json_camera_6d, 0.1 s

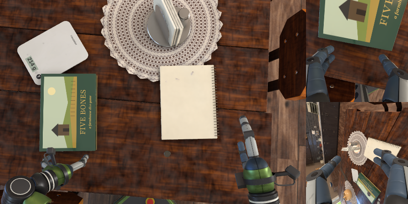R 223 79 701, -2 -71 70, 27 67 69, 79, tips 0 -48 146, 12 47 147, -12 48 146. L -291 195 978, -4 -17 98, 99 -10 2, 108, tips 0 63 146, 12 -62 147, -12 -62 147. Camera 1056, 1 -13 -99
{"right": {"position": [0.223, 0.079, 0.701], "rotation": [0.963, -0.199, -0.179, 0.267, 0.674, 0.689], "gripper": 0.079, "thumb": [0.000, -0.048, 0.146], "index": [0.012, 0.047, 0.147], "middle": [-0.012, 0.048, 0.146]}, "left": {"position": [-0.291, 0.195, 0.978], "rotation": [-0.099, -0.979, -0.177, 0.994, -0.104, 0.019], "gripper": 0.108, "thumb": [0.000, 0.063, 0.146], "index": [0.012, -0.062, 0.147], "middle": [-0.012, -0.062, 0.147]}}

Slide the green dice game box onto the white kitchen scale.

{"right": {"position": [0.223, 0.079, 0.701], "rotation": [0.963, -0.199, -0.179, 0.267, 0.673, 0.689], "gripper": 0.079, "thumb": [0.000, -0.049, 0.146], "index": [0.012, 0.048, 0.147], "middle": [-0.012, 0.048, 0.146]}, "left": {"position": [-0.290, 0.194, 0.999], "rotation": [-0.099, -0.980, -0.172, 0.994, -0.104, 0.020], "gripper": 0.109, "thumb": [0.000, 0.064, 0.146], "index": [0.012, -0.063, 0.147], "middle": [-0.012, -0.062, 0.147]}}
